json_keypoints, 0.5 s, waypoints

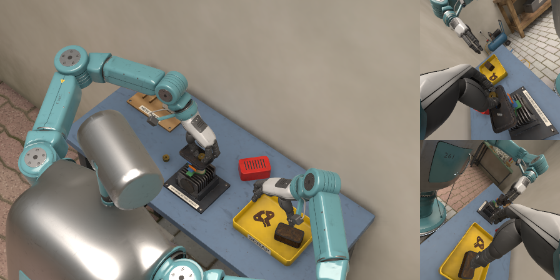R 439 -228 183, 0 1 -100, -1 100 1, 96, tips 15 -11 123, 21 104 124, 4 104 125. L 454 32 164, 0 1 -100, -12 99 0, 12, tips 15 -32 124, 21 -59 125, 4 -59 125. Base. Camera -411 -739 1680, 48 41 -78, 66 -75 1
{"right": {"points": [439.0, -228.5, 303.1, 439.1, -285.8, 182.7, 438.3, -169.8, 183.4], "thumb": [15.5, -11.0, 123.0], "index": [20.9, 104.1, 124.4], "middle": [4.2, 104.4, 125.1]}, "left": {"points": [453.7, 31.3, 284.3, 452.0, 47.9, 164.4, 455.9, 16.0, 164.2], "thumb": [14.8, -32.1, 123.9], "index": [20.9, -59.2, 125.3], "middle": [3.5, -59.4, 125.0]}, "base": [0.0, 0.0, 0.000]}

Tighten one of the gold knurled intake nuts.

{"right": {"points": [439.0, -228.7, 303.1, 439.2, -285.9, 182.8, 438.3, -169.9, 183.5], "thumb": [15.6, -11.2, 123.0], "index": [21.0, 104.2, 124.4], "middle": [4.3, 104.9, 124.9]}, "left": {"points": [454.6, 35.7, 283.2, 463.6, 41.4, 163.2, 446.1, 30.7, 163.2], "thumb": [13.8, -51.1, 117.9], "index": [19.9, -45.2, 120.3], "middle": [4.5, -51.4, 122.0]}, "base": [0.0, 0.1, 0.000]}
